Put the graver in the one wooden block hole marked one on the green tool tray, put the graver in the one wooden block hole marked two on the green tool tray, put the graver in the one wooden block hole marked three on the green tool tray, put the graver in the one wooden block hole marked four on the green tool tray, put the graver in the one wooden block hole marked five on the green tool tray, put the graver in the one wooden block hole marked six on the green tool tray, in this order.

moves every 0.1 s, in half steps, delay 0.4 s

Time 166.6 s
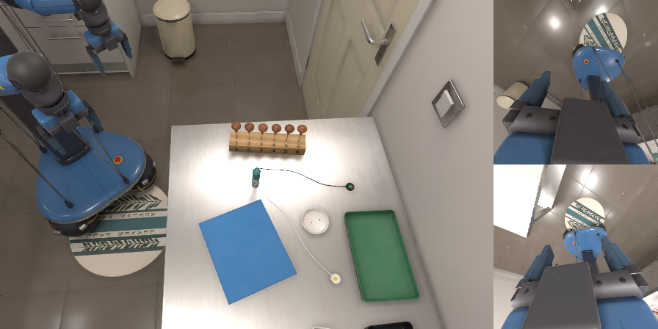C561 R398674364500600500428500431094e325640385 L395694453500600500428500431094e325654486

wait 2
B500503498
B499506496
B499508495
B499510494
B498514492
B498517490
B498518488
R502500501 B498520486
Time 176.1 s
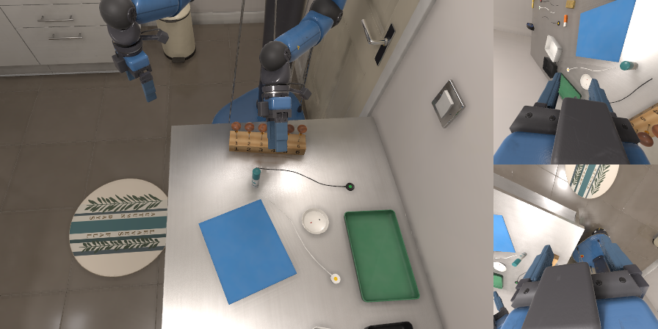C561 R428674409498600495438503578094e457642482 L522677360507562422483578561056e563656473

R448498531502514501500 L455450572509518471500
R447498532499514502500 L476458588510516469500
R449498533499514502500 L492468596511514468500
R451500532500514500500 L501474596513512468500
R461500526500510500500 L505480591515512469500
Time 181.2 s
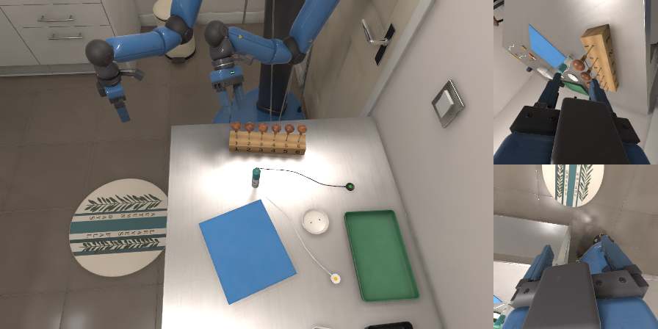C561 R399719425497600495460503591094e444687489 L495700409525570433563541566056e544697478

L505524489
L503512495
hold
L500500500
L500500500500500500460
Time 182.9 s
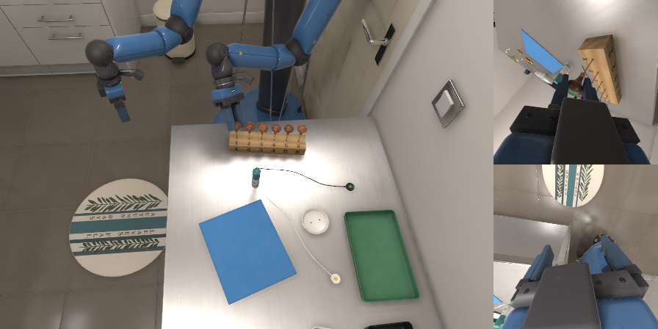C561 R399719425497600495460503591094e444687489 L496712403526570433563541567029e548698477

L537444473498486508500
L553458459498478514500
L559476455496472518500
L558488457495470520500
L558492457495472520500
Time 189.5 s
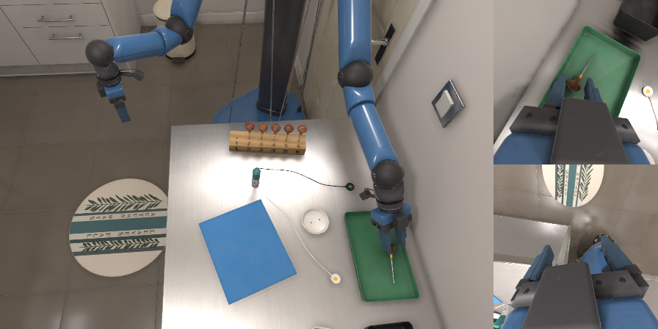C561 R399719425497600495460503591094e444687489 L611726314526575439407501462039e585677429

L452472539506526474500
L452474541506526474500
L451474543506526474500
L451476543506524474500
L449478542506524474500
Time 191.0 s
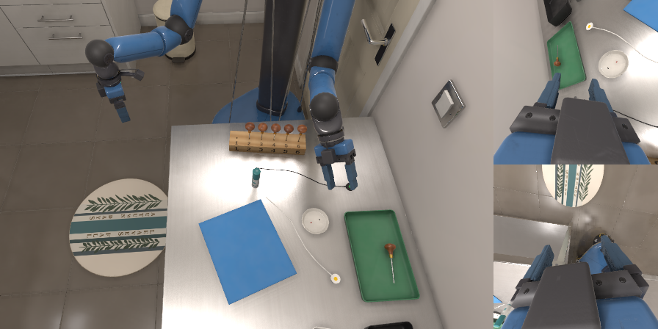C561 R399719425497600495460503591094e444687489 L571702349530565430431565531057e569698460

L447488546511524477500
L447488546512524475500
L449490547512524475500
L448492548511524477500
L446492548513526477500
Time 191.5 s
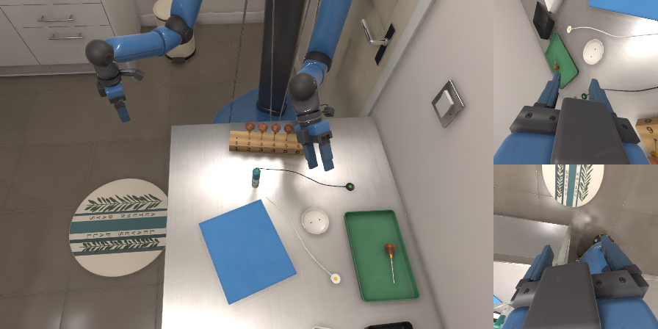C561 R399719425497600495460503591094e444687489 L556699361529565430458575552057e566700467

L447492546514526476500
L449494547514524476500
L448496548513524477500
L449498547513524477500
L449500547513524477500
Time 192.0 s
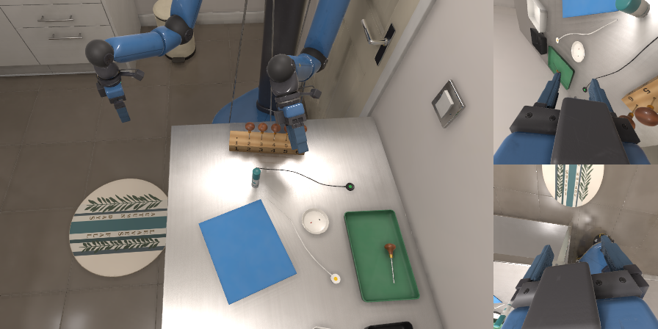C561 R399719425497600495460503591094e444687489 L542696375528566430490574566057e562700472

L449500547511524477500
L449502547512524475500
L449504547514524476500
L450508545513524477500
L453512544510524478500
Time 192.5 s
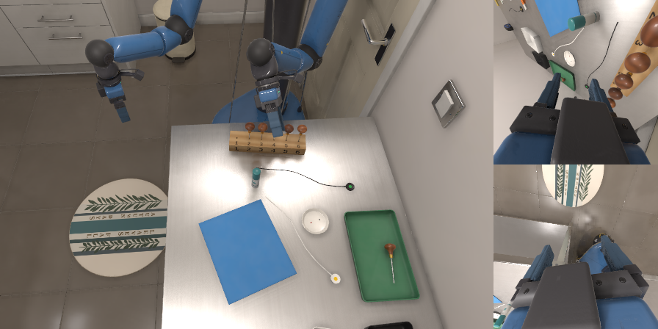C561 R399719425497600495460503591094e444687489 L527695388527568432523564573057e558700474

L453516542509520482500
L457520539506516487500
L466520530503512493500
L476518522502508496500
L488510512
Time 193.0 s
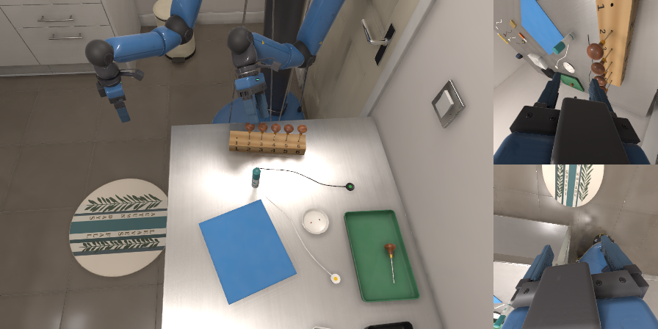C561 R399719425497600495460503591094e444687489 L513697401527569433553547571057e553699477

L496504505
hold
hold
L504514491
L508528484502500501500
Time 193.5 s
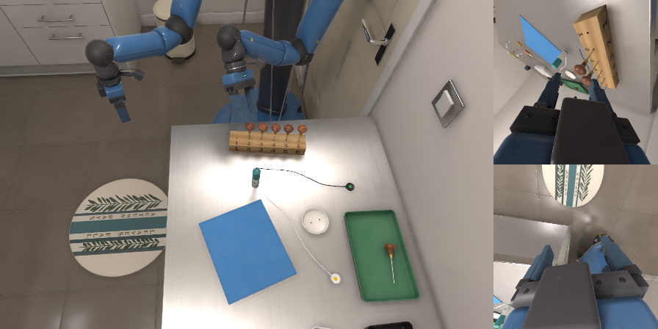C561 R399719425497600495460503591094e444687489 L505701408526569433563541566057e552700480

L509536480
L509538480
L508530484499500502500
L505522489
hold
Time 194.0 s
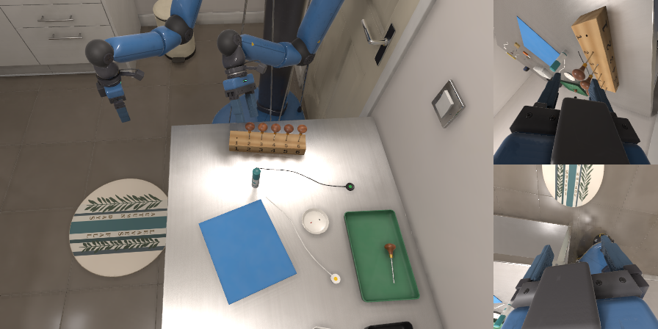C561 R399719425497600495460503591094e444687489 L506706406525570433563540566057e553700480

L503502499
L500500500
L500500500500500500460
L500498500500500500460
L500498500500500500460
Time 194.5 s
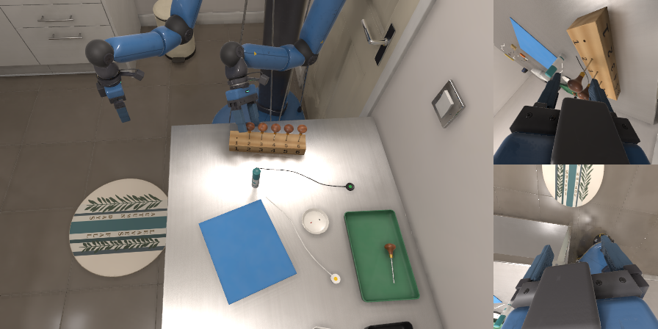C561 R399719425497600495460503591094e444687489 L507712403525570433563541566057e556701480

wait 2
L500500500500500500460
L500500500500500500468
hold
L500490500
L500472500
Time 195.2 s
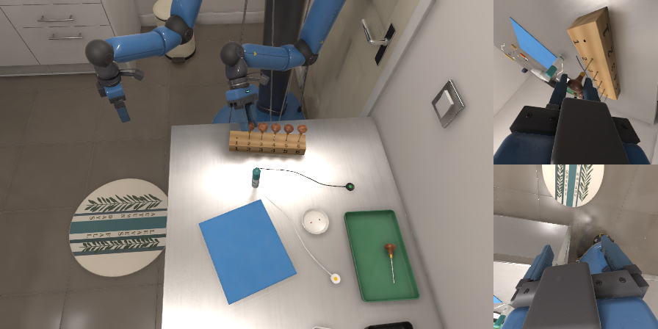C561 R399719425497600495460503591094e444687489 L507712403525570433563541566030e556701480

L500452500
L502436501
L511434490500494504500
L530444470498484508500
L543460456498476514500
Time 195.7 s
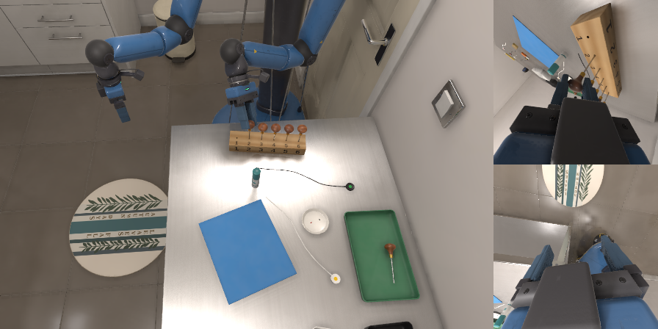C561 R399719425497600495460503591094e444687489 L507708403525570433563541566030e555700480

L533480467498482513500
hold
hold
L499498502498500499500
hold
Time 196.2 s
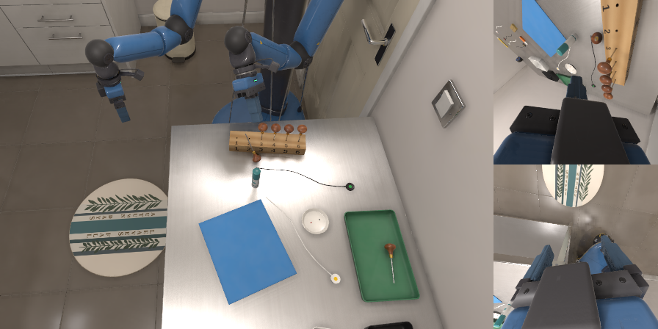C561 R399719425497600495460503591094e444687489 L514694396527572436550546573000e550698473

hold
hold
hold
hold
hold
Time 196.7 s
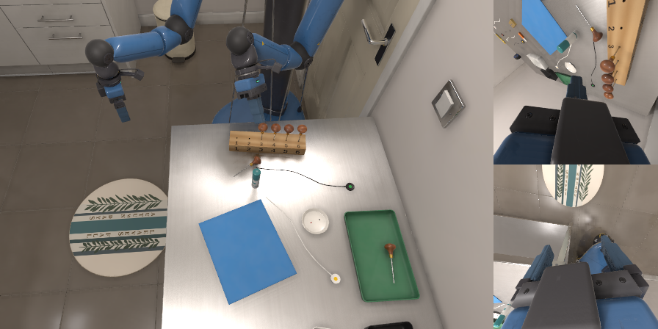C561 R399719425497600495460503591094e444687489 L514693395527572436549547573000e550698473

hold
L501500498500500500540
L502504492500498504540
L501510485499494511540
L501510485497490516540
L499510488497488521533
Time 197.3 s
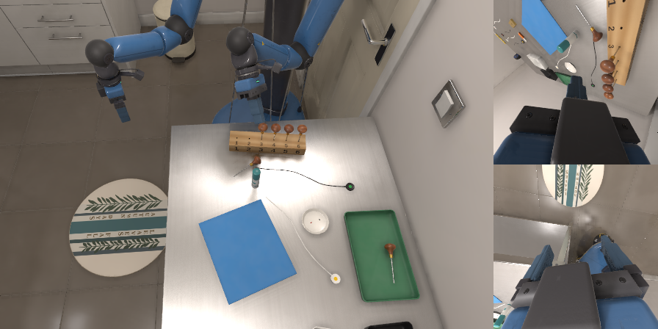C561 R399719425497600495460503591094e444687489 L514693395527572436549547573000e550698473

L500510491497486525500
L502510492495484529500
L502510492497484530500
L500510491499482530500
L499510493501480531500
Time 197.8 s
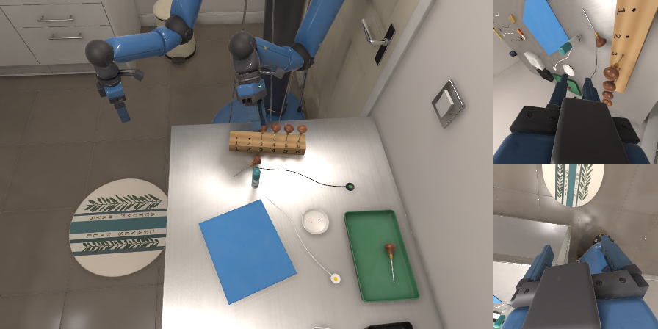C561 R399719425497600495460503591094e444687489 L514696392523574436538553576039e551698472

L500512496501480529500
L500512496504480529500
L500512496504480529500
L500512496507478528500
L500512496509478527500
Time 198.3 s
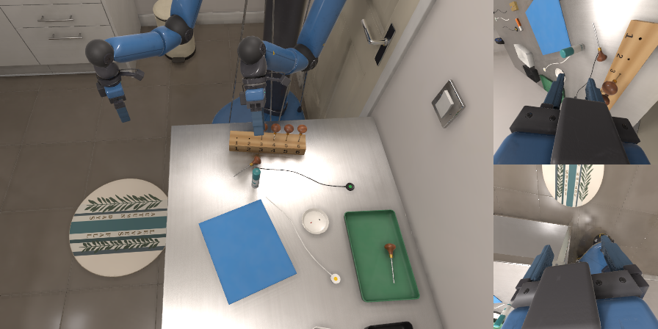C561 R399719425497600495460503591094e444687489 L514699390513577438508561578044e554699472

L500512496510478525500
L500514496511476523500
L499514497514476522500
L499514497515476520500
L501514498516476518500
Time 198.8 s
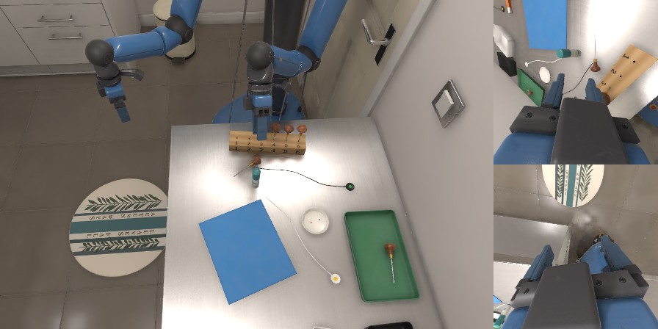C561 R399719425497600495460503591094e444687489 L514702388503583444476555580044e556699470

L501516498518476518500
L501518498520474514500
L501518498520474514500
L501518498521474512500
L501520498522474510500
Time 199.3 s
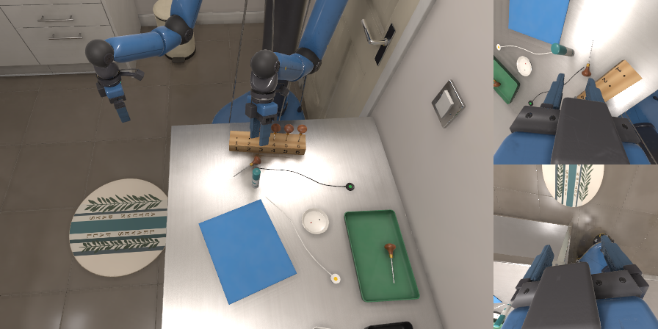C561 R399719425497600495460503591094e444687489 L514707387497589455448537577044e556698467

L499522497522474510500
L498526499520476509500
L500530500517480506500
L502534501514484504500
L500536500510490502500
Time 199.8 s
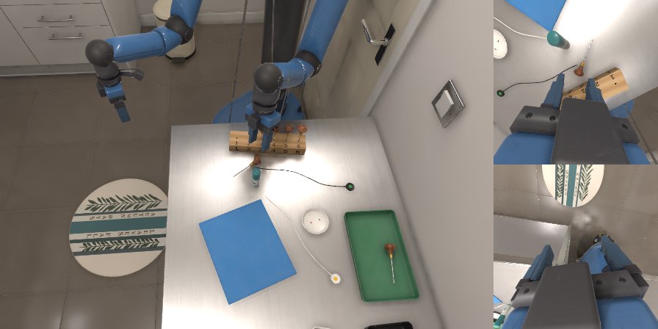C561 R399719425497600495460503591094e444687489 L514712387495596473426514566044e555696461

L500532500
L500518500502498501500
hold
hold
hold
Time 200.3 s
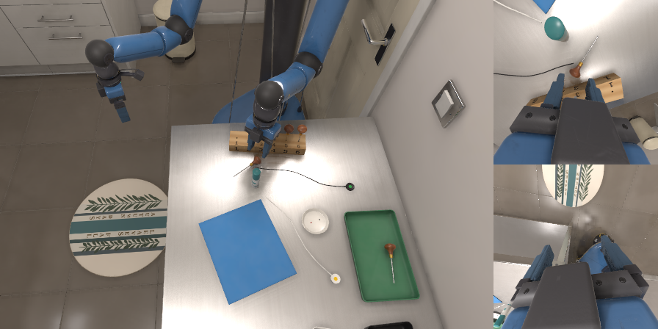C561 R399719425497600495460503591094e444687489 L514721386493599487415501553044e555694458

hold
L502510501504500497500
L502522501507502494500
L503530499512502493500
L503536499515500492500
L502534501513500491500
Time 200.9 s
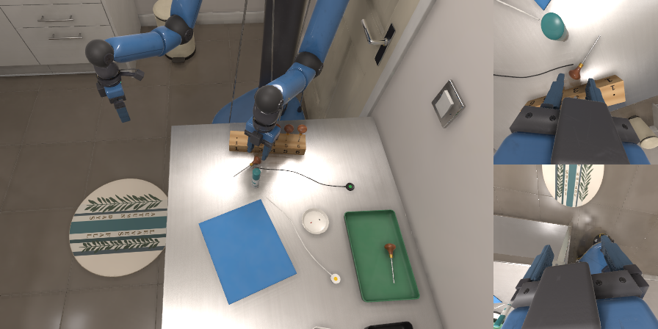C561 R399719425497600495460503591094e444687489 L514723386492599487415500552044e556695458

L501530503512500493500
L499522502509500495500
L500516500506500496500
hold
hold
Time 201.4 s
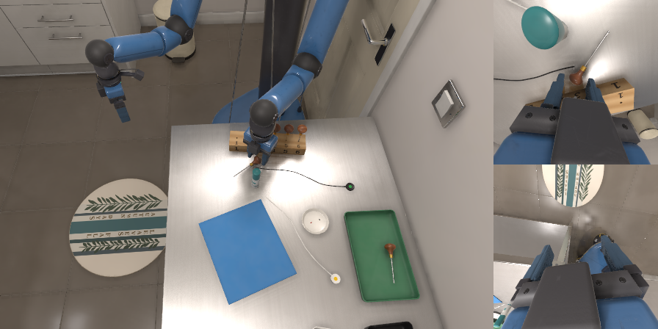C561 R399719425497600495460503591094e444687489 L515732386500600499415500553044e554693454

L502500501500500500460
L502500501500500500460
L500500500500500500460
L500498500500500500460
hold
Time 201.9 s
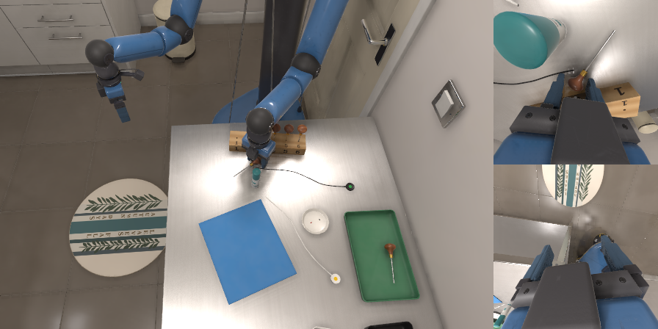C561 R399719425497600495460503591094e444687489 L515736387503600504415500553044e553691452

hold
L500498500
L500486500495500502500
L498472499488500506500
L498460499484500510500
L500450500481500513500
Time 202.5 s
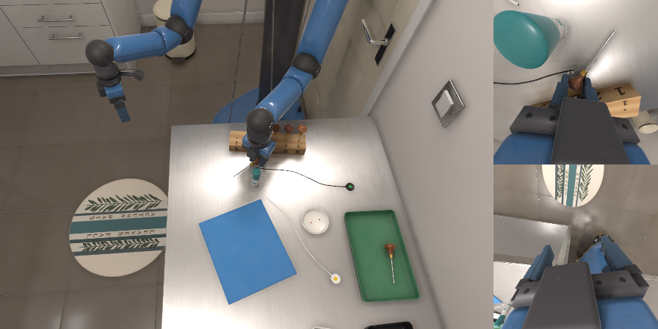C561 R399719425497600495460503591094e444687489 L515736387503600504415500553029e553691452

L500438500475500515500
L502432496473498514500
L514430489476496513500
L531432477481492511500
L556452460486486507500
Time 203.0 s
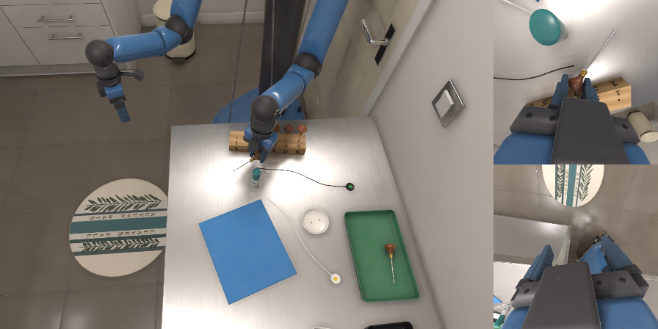C561 R399719425497600495460503591094e444687489 L514727386496600492415500553029e555694457

L577474446489480504500
L586488441492476503500
L586496441495476502500
L586502441496476500500
L586506441497476501500
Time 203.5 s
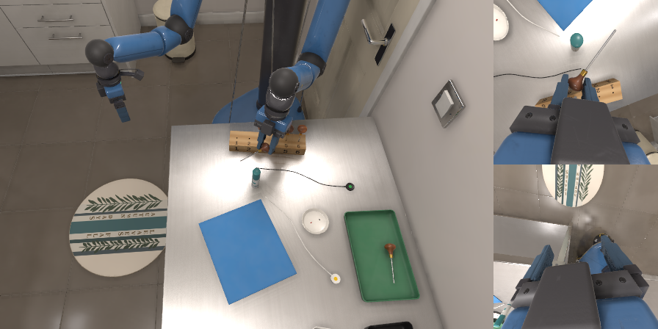C561 R399719425497600495460503591094e444687489 L522710381486595471412501547029e559696459

L586508441500478500500
L587512444505478498500
L584516445510476498500
L584518445512476499500
L583518446513478500500
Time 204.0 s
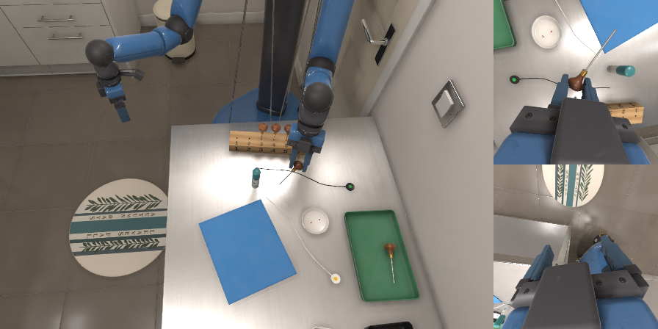C561 R399719425497600495460503591094e444687489 L545709364492593465403501526029e566694453

L580520447515478501500
L578524448518478500500
L571526452520480500500
L561524460517484501500
L550522469513488502500
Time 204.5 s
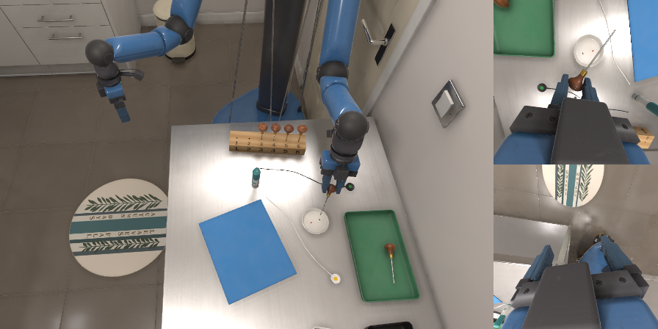C561 R399719425497600495460503591094e444687489 L569714349499596473400500504029e573686439

L535520477506492501500
L523516484503496499500
L511508492
hold
hold
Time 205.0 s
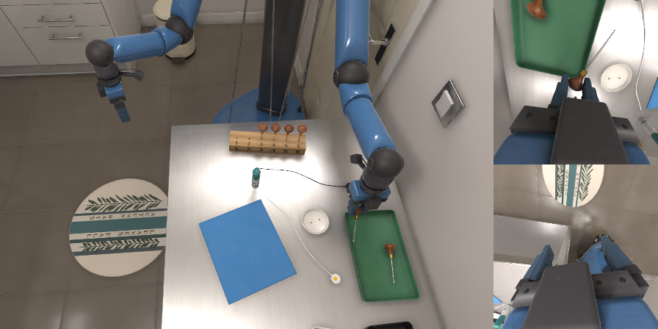C561 R399719425497600495460503591094e444687489 L588721337501599489401500487029e581671422

hold
hold
L501516503502498501500
L501532503
L501540503
L498540504
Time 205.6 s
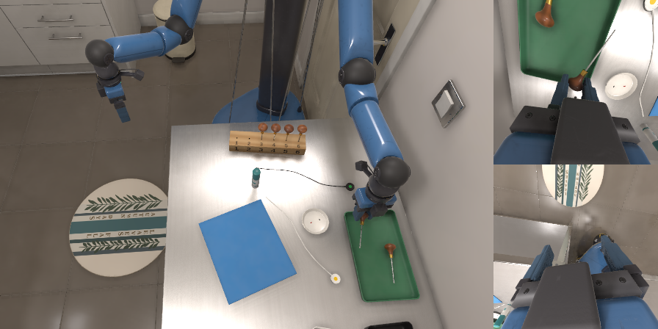C561 R399719425497600495460503591094e444687489 L591723334502600491401500485029e582667420

L498534504
L499524502500500500510
L499512502500500500509
hold
hold
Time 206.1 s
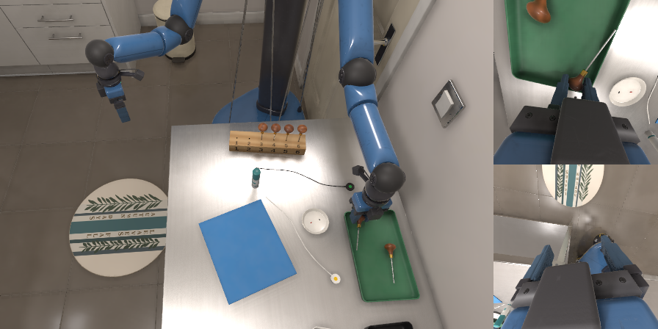C561 R399719425497600495460503591094e444687489 L591731335501600492401500484029e582667419

hold
hold
L502496501
L502480501
L499464502
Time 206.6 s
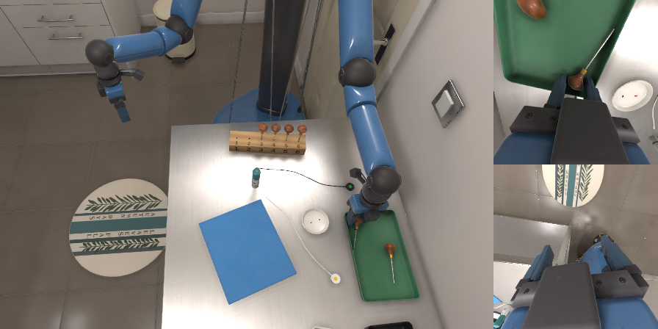C561 R399719425497600495460503591094e444687489 L590735335501600492401500484038e582667419

L492452507497508496500
L482448516494516495500
L475454524491522491500
L472462527491528487518
L468468529489532486500
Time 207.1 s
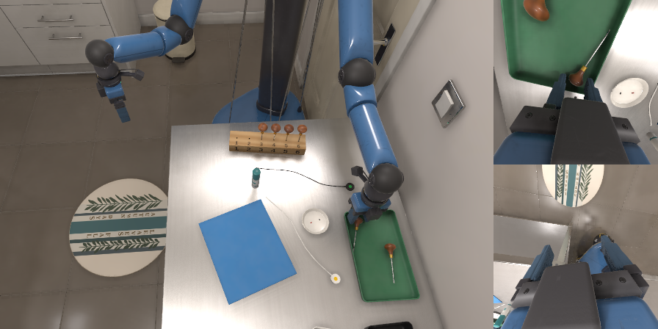C561 R399719425497600495460503591094e444687489 L591731335501600492401500484038e582668420

L468470529489532486500
L468474531492530485500
L465474532492532483500
L468476531491532482500
L467478533492530483500
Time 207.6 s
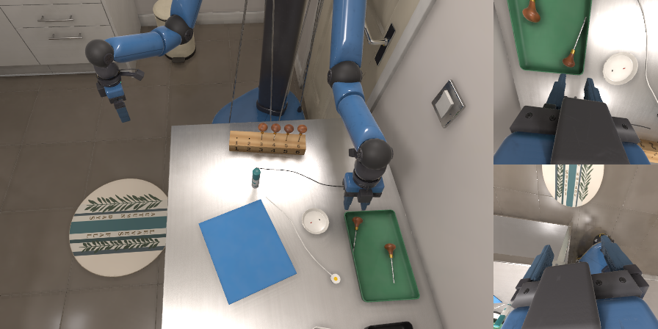C561 R399719425497600495460503591094e444687489 L585719341507598483400508504038e577679430

L464478534492530483500
L465478532492532483500
L466480535495530482500
L463480536495530482500
L463480536495530482500
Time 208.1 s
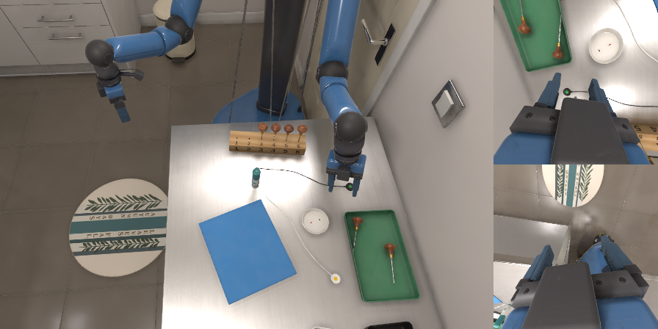C561 R399719425497600495460503591094e444687489 L575712350516594470410526534056e571688441

L463480536496530480500
L463482536497530479500
L463484536499530479500
L460484537499530479500
L460484537499530479500
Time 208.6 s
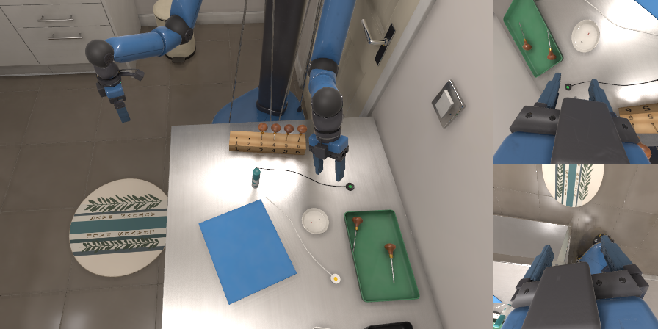C561 R399719425497600495460503591094e444687489 L564706360521589459429543556056e567694452

L462484537500528480500
L461486539500528480500
L459488540501530479500
L460488538501528479500
L461488539501528479500
